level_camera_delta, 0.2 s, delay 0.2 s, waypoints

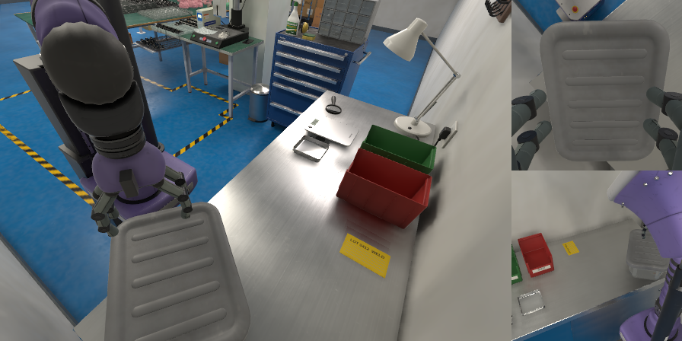R -162 355 248, 0 100 0, 94 0 34, 100, tips 18 -58 147, 18 58 147, -18 58 147, -18 -58 147. Camera 623, 5 69 72, 100 -7 0

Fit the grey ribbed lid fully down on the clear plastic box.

done
